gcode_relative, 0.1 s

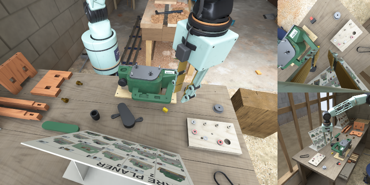R 628 -684 198, -2 2 -100, 57 -82 -3, 40. Camera 535 -1018 582, -13 62 -77, 99 16 -4

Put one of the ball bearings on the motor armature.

G91 G1 X16.6 Y-14.8 Z-8.5 A-0.1 B0.1 C3.9 S39.9
